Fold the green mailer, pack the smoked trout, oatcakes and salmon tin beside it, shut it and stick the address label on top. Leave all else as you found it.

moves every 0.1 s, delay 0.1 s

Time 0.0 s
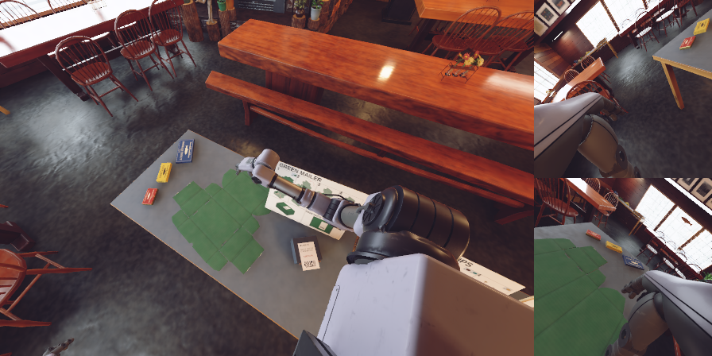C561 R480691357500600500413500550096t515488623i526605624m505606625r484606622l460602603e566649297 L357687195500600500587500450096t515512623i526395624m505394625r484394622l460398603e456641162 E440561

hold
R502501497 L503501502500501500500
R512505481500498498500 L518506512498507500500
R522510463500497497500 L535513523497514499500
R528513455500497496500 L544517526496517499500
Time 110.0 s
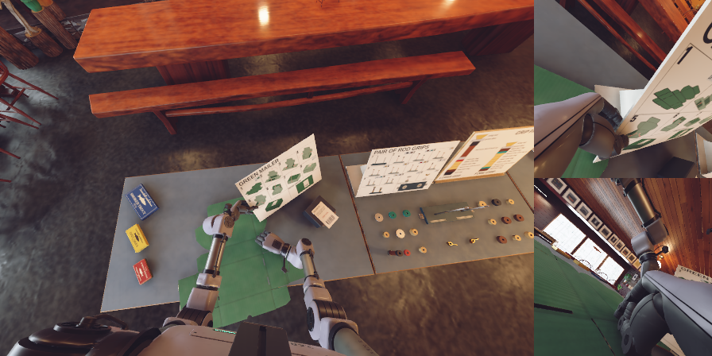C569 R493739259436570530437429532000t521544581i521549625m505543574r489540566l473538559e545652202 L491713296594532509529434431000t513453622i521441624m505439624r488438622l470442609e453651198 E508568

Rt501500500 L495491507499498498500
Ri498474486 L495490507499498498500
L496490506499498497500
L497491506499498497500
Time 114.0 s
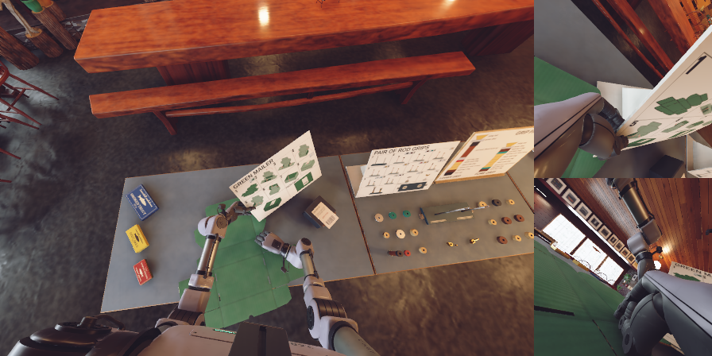C568 R492739260435570531437429531000t520544580i521549625m505543574r489540566l473538559e545652203 L489711296596527510527429435000t512454622i521443624m505439624r488436622l470442609e447651197 E508568

Ri498472483 L488496499504500488500
Ri498471483 L479496496506500482500
Ri498471483 L481497496505500483500
Ri498471483 L494497501501500496500
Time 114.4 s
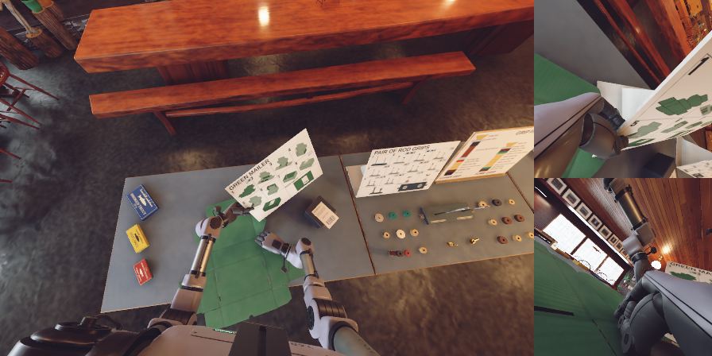C568 R492739260436570531437429531000t521544580i521549625m505543574r489540566l473538559e546652203 L485710294599512511516429431000t512454622i521443624m505439624r488436622l470442609e441651197 E508568

L508496505496500510500
Rt500500501 L518497507495500516500
L515498507496500515500
L502497503499499503500
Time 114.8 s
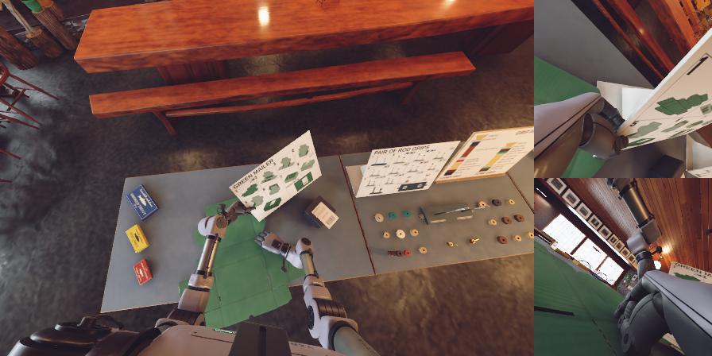C568 R492739260436570531437429531000t521545580i521549625m505543574r489540566l473538559e545652203 L489711296596526510526429434000t512454622i521443624m505439624r488436622l470442609e447651197 E508568

L489495498503499489500
Rt500499500 L480496496505500482500
R502511495 L481497497505500482500
L494497501501500496500
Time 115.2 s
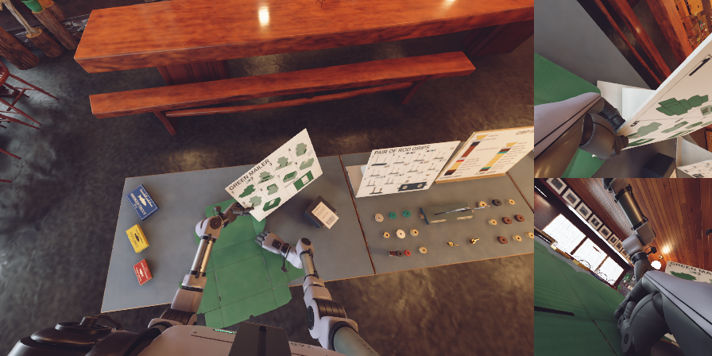C568 R492739260436570531437429531000t521544581i521549625m505543574r489540566l473538559e545652203 L485710294599512511516429432000t512454622i521443624m505439624r488436622l470442609e442651197 E508568

L509496505497500510500
Ri498471483 L518497507495500516500
Rt500500499 L516497507495500516500
L502497503499500502500
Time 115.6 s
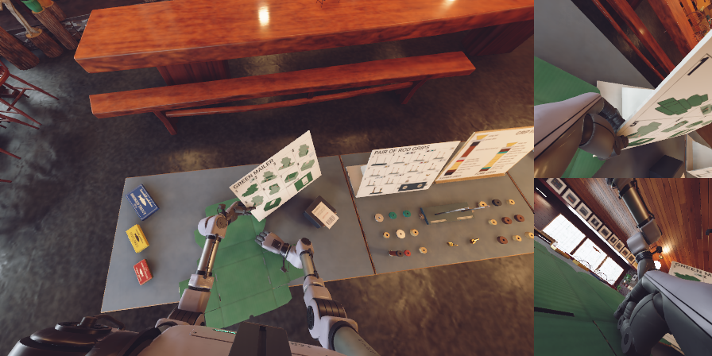C568 R492739260436570531437429531000t521544581i520548625m505543574r489540566l473538559e545652203 L488711296596526510526429435000t512454622i521443624m505439625r488436622l470442609e447651197 E508568

L489496499503500488500
L480496496505500482500
L482497496505500483500
Ri498472483 L494497501501500495500
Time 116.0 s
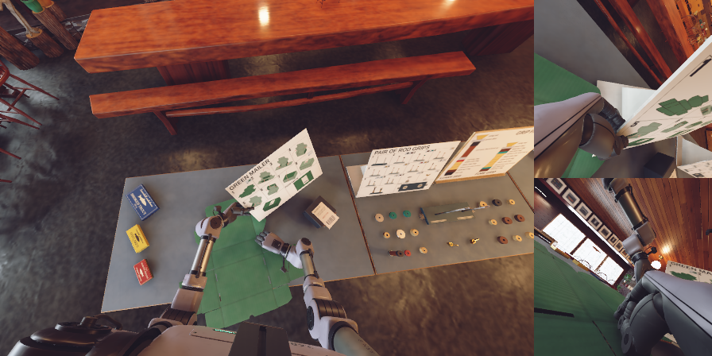C568 R492739260436570531437429531000t521544580i520548625m505543574r489540566l473538559e545652203 L485710294599512511516429432000t512454622i521443624m505439624r488436622l470442609e442651197 E508568

L509496505497500509500
L519496507495500517500
L517497507495499517500
L510497506497499510500
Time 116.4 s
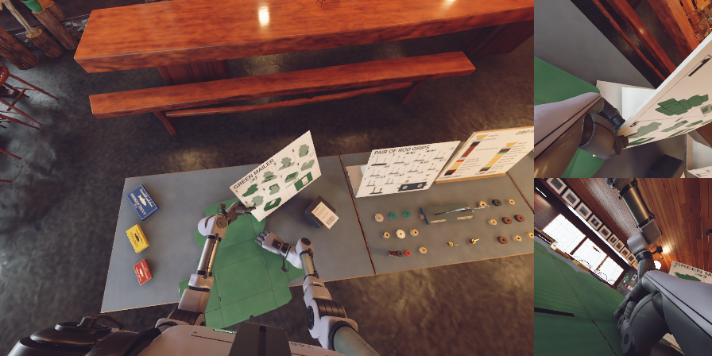C568 R492739260435570531437429531000t521544580i520548625m505543574r489540566l473538559e545652203 L489711296596527510527429435000t512454622i521443624m505438625r488436622l470442609e447651197 E508568

L504497504
hold
hold
L492496500503500491500
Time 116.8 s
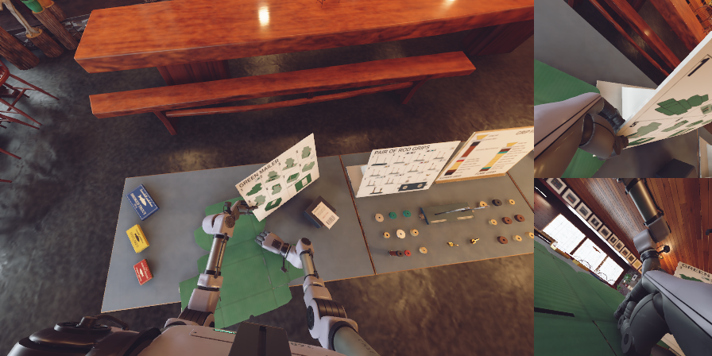C568 R492739260436570531437429531000t521544580i520548625m505543574r489540566l473538559e546652203 L490711296594533510532430436000t512454622i521443624m505438625r488436622l470442609e454650197 E508568

L484495497505500484500t512467479i499515493
L479496496505500481500
Rt501500500 L482497497504500482500
L494497501501500496500
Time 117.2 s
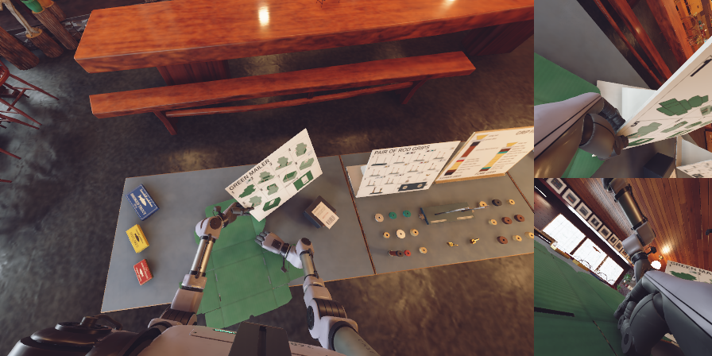C568 R492739260436570531437429531000t521544580i520548625m505543574r489540566l473538559e545652203 L485710294599512511516429432000t512454622i521443624m505438624r488436622l470442609e442651197 E508568

L509496505497500510500
L519496507495500516500
Ri498471482 L516497507495500515500
L502497503499500502500
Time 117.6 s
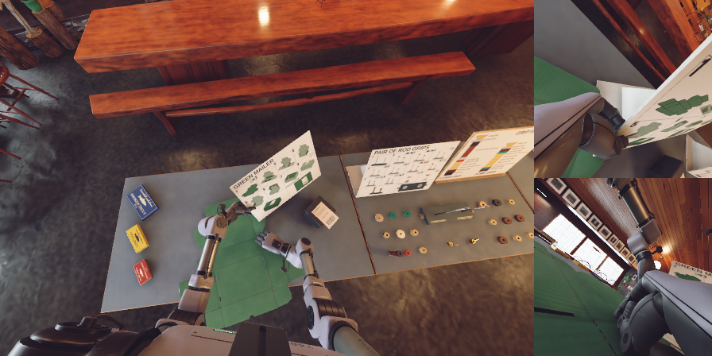C568 R492739260435570531437429531000t522544580i520548625m505543574r489540566l473538559e545652203 L489711296596526510526429435000t512454622i521443624m505438625r488436622l470442609e447651197 E508568

Rt499500500 L489496499504500488500
L480496496505500482500
L482497497504500483500
L495497501501500496500
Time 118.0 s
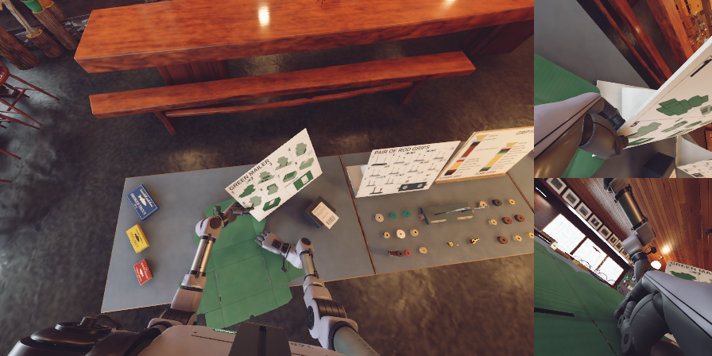C568 R492739260435570531437429531000t521544580i520548625m505543574r489540566l473538559e545652203 L485710294599512511516429432000t512454622i521443624m505438624r488436622l470441609e441651197 E508568

L509496505497500510500
L518496507495500516500
L516497507496499515500
L503497503499499502500
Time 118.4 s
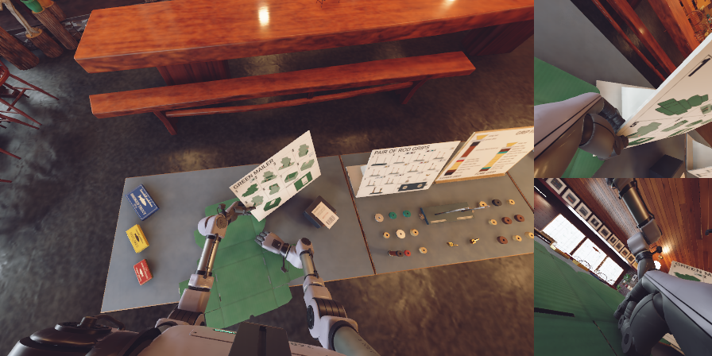C568 R492739260435570531438428531000t521544580i520548625m505543574r489540566l473538559e546652203 L488711296596527510526429435000t512454622i521443624m505438625r488436622l470441609e447651197 E508568

Ri498471483 L489496499503500488500
Rt500499501 L480496496505500482500
L482497496505500483500
L495497501501500496500
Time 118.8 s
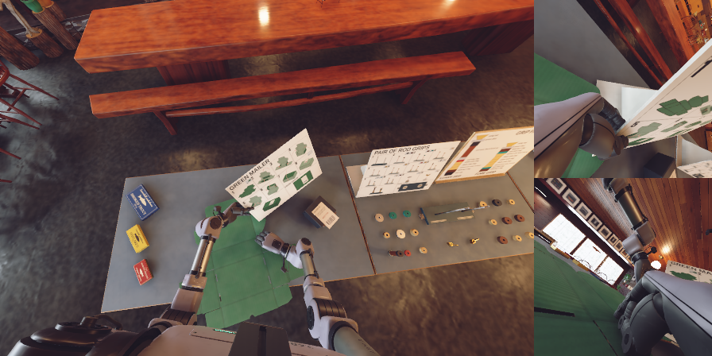C568 R492739260436570531437429531000t521544580i521548625m505543574r489540566l473538559e546652203 L485710294599512511517429432000t512454622i521443624m505438624r488436622l470442609e442651197 E508568

L509496505497500509500
L518496507495500516500
L516497507495500516500
Rt501500500 L503497503499499502500
